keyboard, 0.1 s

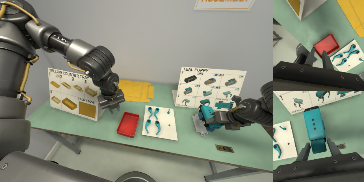R 410 461 254, 6 94 34, 99 0 -17, 56. L -115 424 305, -1 100 6, 90 -2 44, 25. Base. Camera 606, 0 68 73, 100 0 0

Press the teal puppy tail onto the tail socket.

R> a3 r15 w2 z3
